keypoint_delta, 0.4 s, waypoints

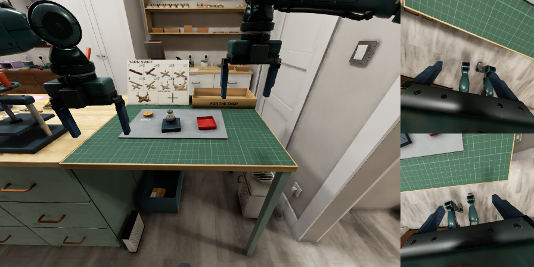R 123 123 393, 0 100 0, 100 0 10, 110. L -245 190 308, 0 100 0, 99 0 10, 110. Base. Camera 382, 0 54 84, 100 0 0

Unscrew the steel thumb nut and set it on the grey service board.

R500501501501499500501500500 L501500501499501499499501500 B620498467
